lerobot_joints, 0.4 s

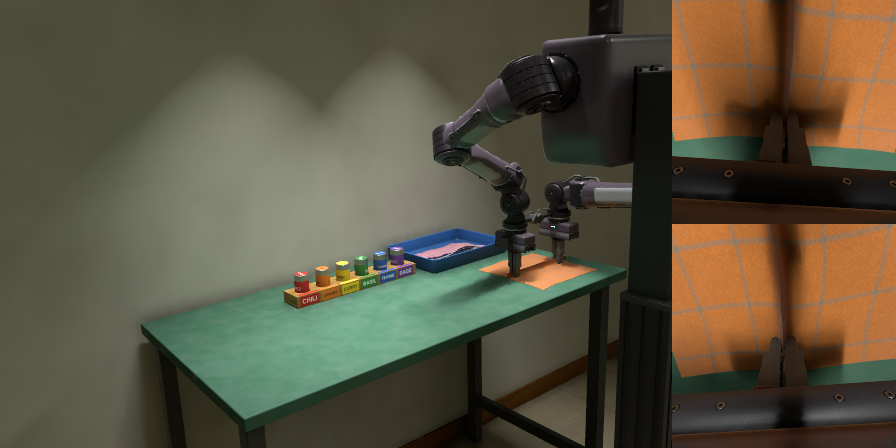R joints -17 -2 9 104 -13 -87 -84, 356 -259 834, 0 0 -100, 100 -3 0, 2. L joints 64 -3 -109 72 -65 -19 73, 360 -69 834, 0 0 -100, -100 3 0, 2. Torso joints 874. Base. Camera -789 1275 1412, 82 -53 -23, -55 -83 -6
{"right_j1.pos": -17.3, "right_j2.pos": -2.0, "right_j3.pos": 9.0, "right_j4.pos": 104.4, "right_j5.pos": -13.3, "right_j6.pos": -86.8, "right_j7.pos": -84.4, "right_grip.pos": 2, "left_j1.pos": 63.6, "left_j2.pos": -2.6, "left_j3.pos": -109.4, "left_j4.pos": 71.7, "left_j5.pos": -64.6, "left_j6.pos": -19.3, "left_j7.pos": 73.0, "left_grip.pos": 2, "t1.pos": 873.7, "forward.pos": 0.0, "left.pos": 0.0, "turn_left.pos": 0.0}

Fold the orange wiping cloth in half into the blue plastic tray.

{"right_j1.pos": -18.7, "right_j2.pos": -4.2, "right_j3.pos": 10.7, "right_j4.pos": 110.8, "right_j5.pos": -14.8, "right_j6.pos": -89.5, "right_j7.pos": -85.8, "right_grip.pos": 0, "left_j1.pos": 66.3, "left_j2.pos": -0.7, "left_j3.pos": -106.9, "left_j4.pos": 78.5, "left_j5.pos": -68.6, "left_j6.pos": -21.6, "left_j7.pos": 78.1, "left_grip.pos": 1, "t1.pos": 873.7, "forward.pos": 0.0, "left.pos": 0.2, "turn_left.pos": 0.0}
